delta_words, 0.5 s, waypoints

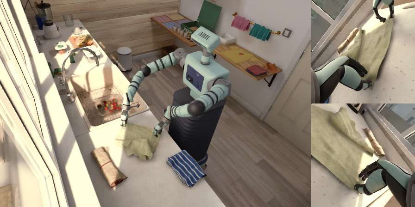R -162 1140 1022, -1 100 -1, -32 -1 -95, 20, tips 13 22 104, 18 55 106, 4 55 105. L 81 1139 940, 0 100 -1, 77 0 64, 20, tips 13 -23 105, 17 -55 106, 3 -56 106. Base. Camera 2063, 4 67 74, 100 -6 0

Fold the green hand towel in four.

R down 3 tipaway 0 close 16t500507500i500488500m500491500 L down 3 near 1 tipaway 0 close 18t500491500i500511500m500511500 B500500500
